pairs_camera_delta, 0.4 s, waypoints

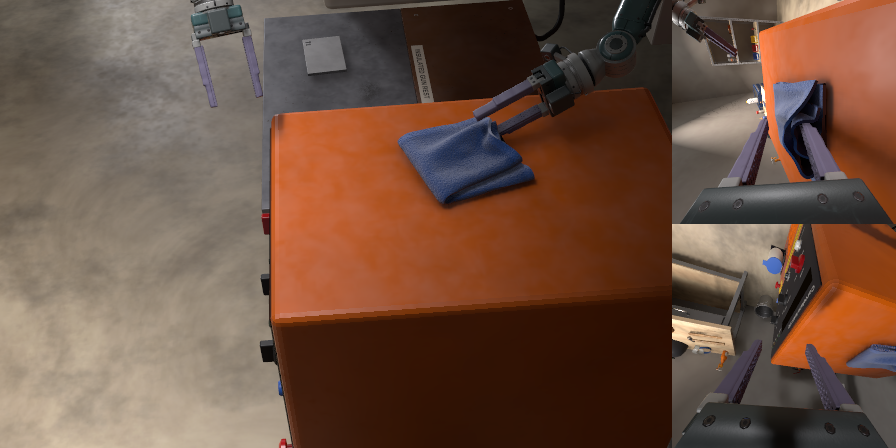R -164 -211 1375, 22 97 14, 96 -24 15, 64. L 242 -161 1356, -87 47 14, 40 54 74, 46. Camera 2166, -5 -68 -73

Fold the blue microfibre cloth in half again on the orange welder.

R: position x=+0 y=+0 z=+0 | L: position x=-4 y=-12 z=+11
